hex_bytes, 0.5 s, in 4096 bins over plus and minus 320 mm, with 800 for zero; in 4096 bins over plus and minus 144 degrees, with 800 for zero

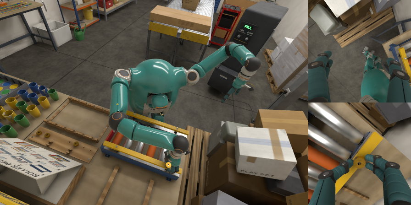R 178 783 277, 0 100 -1, 36 -1 -93, 27, tips 0 -23 146, 12 21 147, -12 21 147. L 556 592 651, 0 100 0, -78 0 -63, 126, tips 0 75 145, 12 -74 147, -12 -74 147. Base. Camera 930, 9 73 67, 99 -12 0

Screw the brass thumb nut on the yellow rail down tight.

8007FF7FD7FF7FC7E7F6480086E7CF8007AF7DF8007AE7DF800800800800800800000800800800800800800800800800800800800
